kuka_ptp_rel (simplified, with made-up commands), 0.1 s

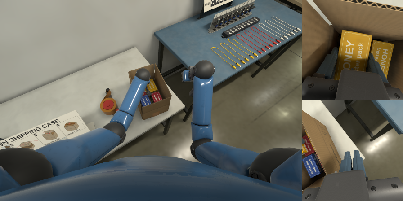R joints -2 12 118 2 -102 -2, 562 -195 1041, 47 4 -88, 8 -100 -1, 8. L joints -21 23 74 -16 -79 41, 630 74 891, 38 15 -91, 35 -94 0, 62. Torso joints 746. Base. Head 0 61. Camera 95 0 1654, 48 0 -88, 0 -100 0

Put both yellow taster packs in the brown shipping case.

R: PTP_REL {A1 -1.70, A2 -3.03, A3 3.93, A4 -0.04, A5 -0.26, A6 0.45}
R: GRIP(0.0)
L: PTP_REL {A1 -0.03, A2 0.12, A3 -2.44, A4 -0.20, A5 2.23, A6 0.71}
L: GRIP(45.9)
